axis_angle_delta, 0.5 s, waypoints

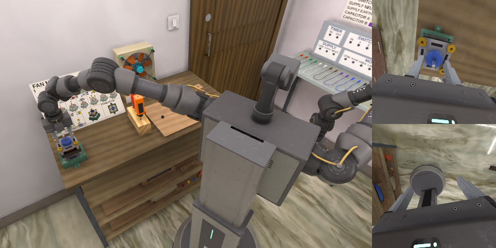R 342 -180 914, 0 0 -100, 0 -100 0, 110. L -286 757 962, 0 0 -100, 94 -34 0, 50. Base. Camera -587 -133 1762, 61 42 -67, 58 -81 2

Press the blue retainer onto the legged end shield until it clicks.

right position: 0.0 0.0 0.0
left position: 0.0 0.0 0.0; gripper: 2.6
base: 0.0 0.0 0.0
